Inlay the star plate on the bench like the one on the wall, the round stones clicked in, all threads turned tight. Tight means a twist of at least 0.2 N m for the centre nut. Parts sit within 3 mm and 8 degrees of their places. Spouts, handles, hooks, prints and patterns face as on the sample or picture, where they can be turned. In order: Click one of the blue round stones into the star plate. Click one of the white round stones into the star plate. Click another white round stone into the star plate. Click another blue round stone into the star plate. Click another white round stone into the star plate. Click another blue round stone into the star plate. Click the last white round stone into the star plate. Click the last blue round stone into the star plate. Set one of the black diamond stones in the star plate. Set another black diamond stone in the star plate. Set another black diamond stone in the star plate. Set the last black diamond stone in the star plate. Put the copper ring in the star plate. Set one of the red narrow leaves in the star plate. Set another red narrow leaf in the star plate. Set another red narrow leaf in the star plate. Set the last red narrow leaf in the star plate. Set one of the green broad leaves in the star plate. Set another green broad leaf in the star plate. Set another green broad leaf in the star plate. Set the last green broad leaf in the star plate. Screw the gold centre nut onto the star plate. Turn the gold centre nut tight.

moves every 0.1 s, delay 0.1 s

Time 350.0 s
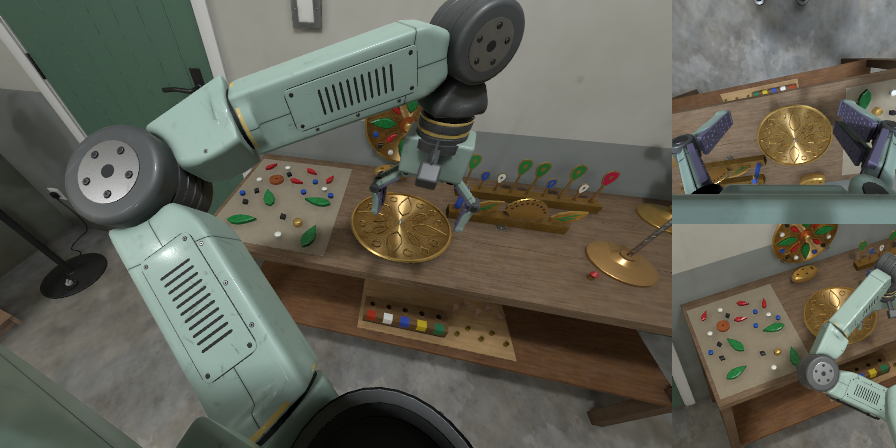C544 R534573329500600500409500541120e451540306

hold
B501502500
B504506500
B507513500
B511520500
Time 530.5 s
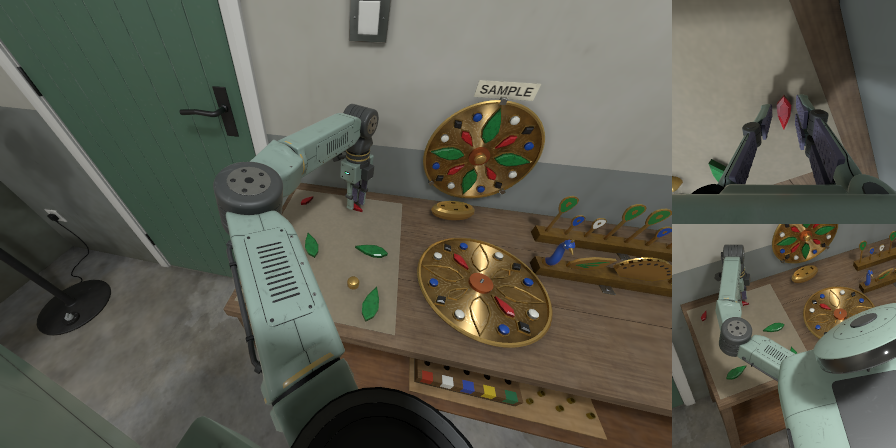C544 R511624403500600500564500577030e464562325

R500503500
hold
hold
R500500500500500500481
hold
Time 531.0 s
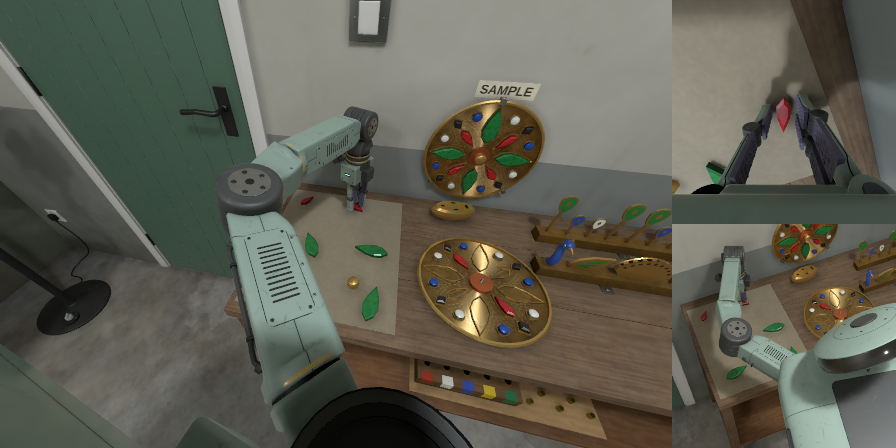C544 R511625403500600500564500577030e464562326

hold
hold
hold
hold
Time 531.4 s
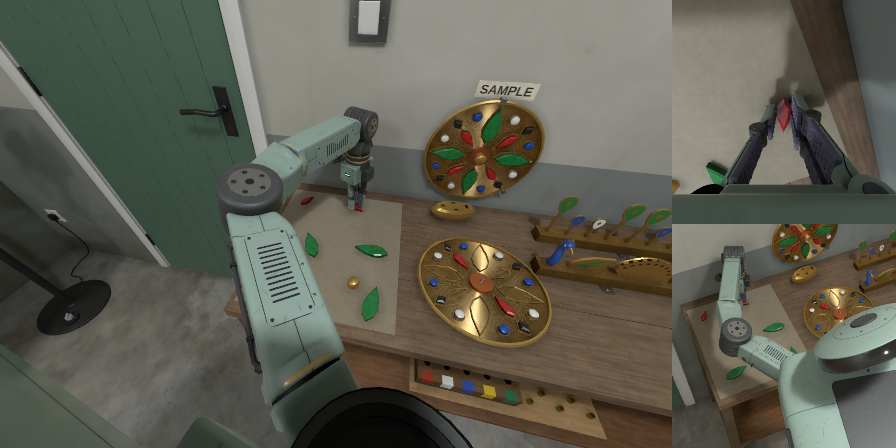C544 R511625403500600500564500577019e464562326

hold
hold
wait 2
R500498500
R500495500
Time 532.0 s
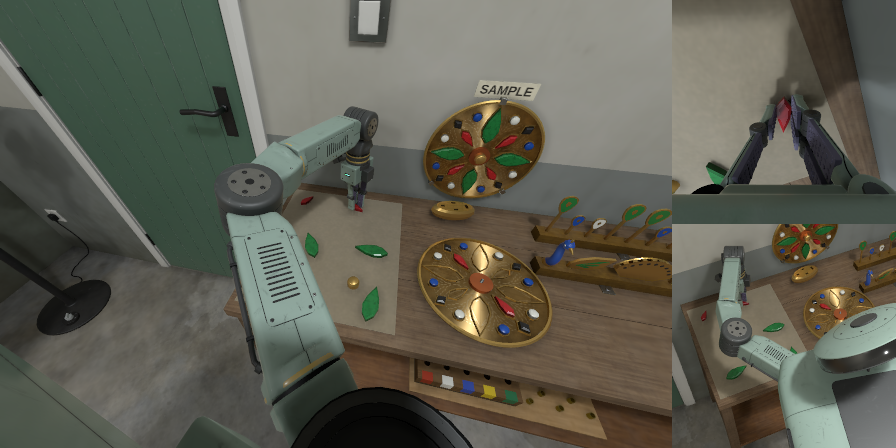C544 R511625403500600500564500577018e464562326

R500491500
R500489499
R503488497500502500500
R507488495500505500500
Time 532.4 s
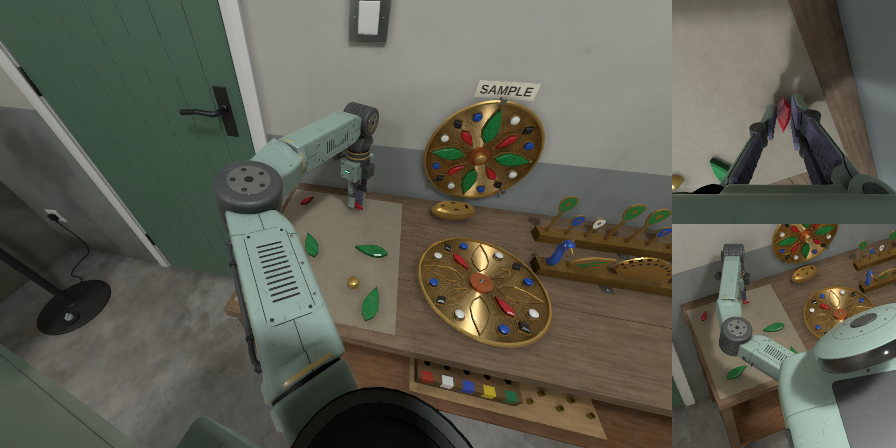C544 R511622403500600500564500577018e464561325

R513491491500509500500
R519494487500512500500e500500500
R523496484499515500500
R526498482499517500500
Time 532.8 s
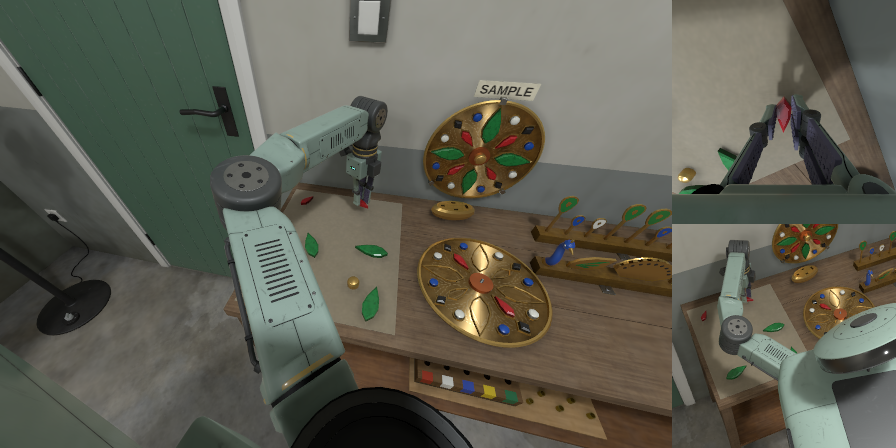C544 R517618398500600500574500567018e465559325

R529500480500519500500
R528500480500519500500
R528500480499519499500
R528500480499519499500
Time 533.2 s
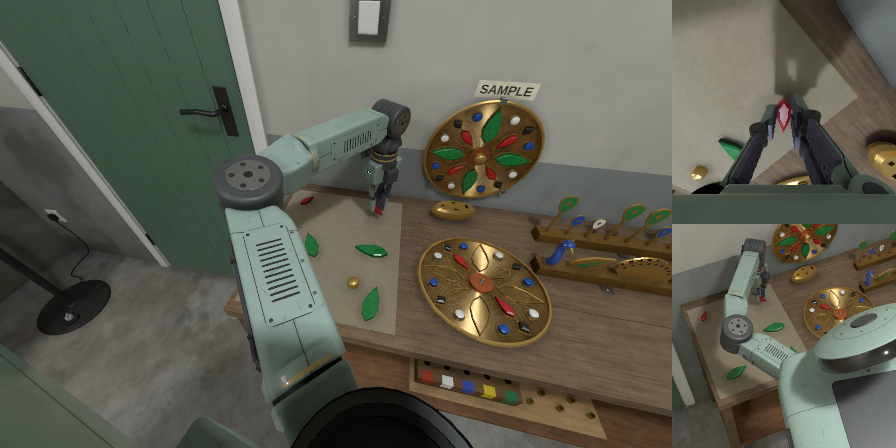C544 R529618390499600500590500544018e466559326

R528500480500519500500
R528500480500518500500
R528500480500518500500
R528500480500519500500
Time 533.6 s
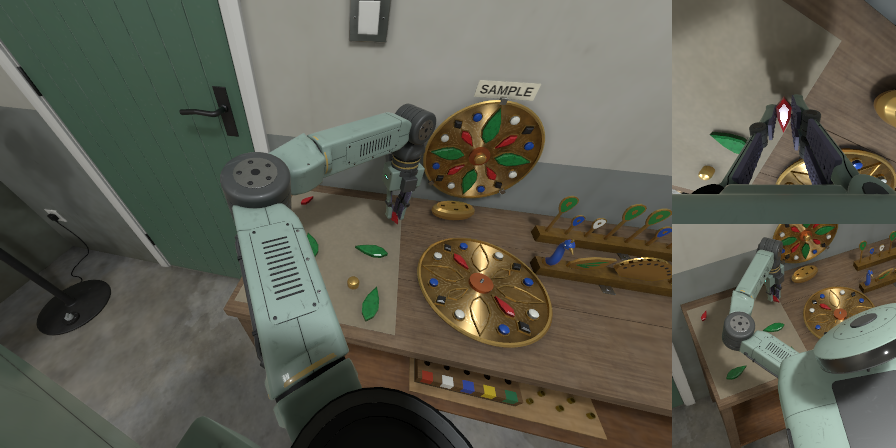C544 R540618382500600500598500519018e469558327

R528500480500519500500
R528500480499518500500
R528500480499519500500
R528500480500519499500
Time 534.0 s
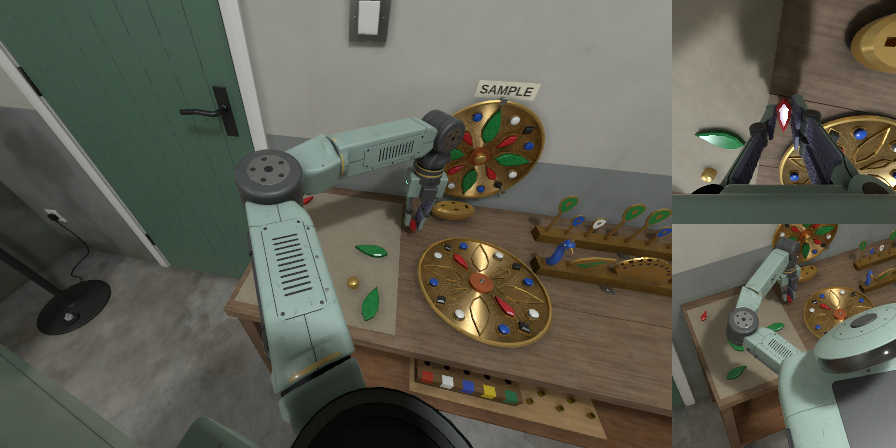C544 R551618375499600500600501495018e473558329

R528500480500518499500
R528500480500518500500
R528500480500519500500
R527500481500519500500
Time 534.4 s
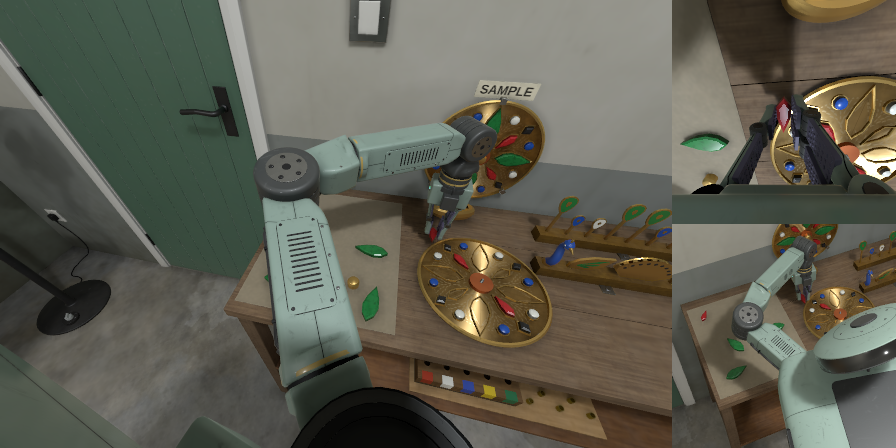C544 R563618366500600500595500468018e480559331

R527500481500518500500
R528500480499518500500
R528500480499518499500
R529500480500519499500
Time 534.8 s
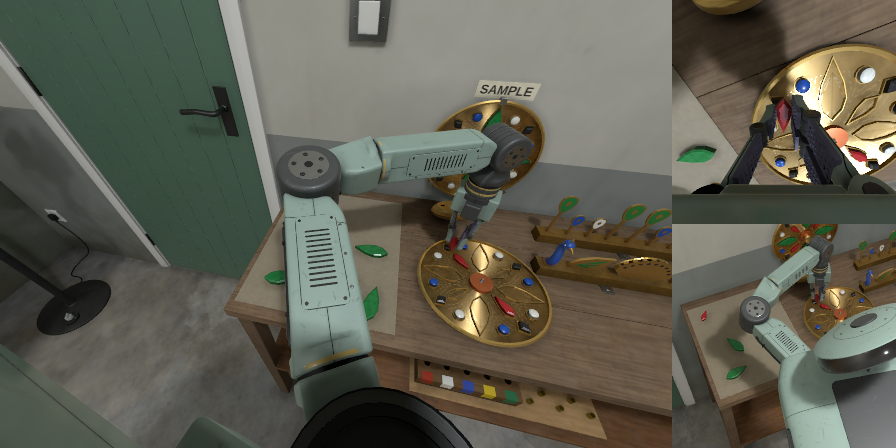C544 R574618358499600500583500444018e488559333

R528500480500519500500
R528500480500519500500
R526500481500517500500
R524501483500516499500
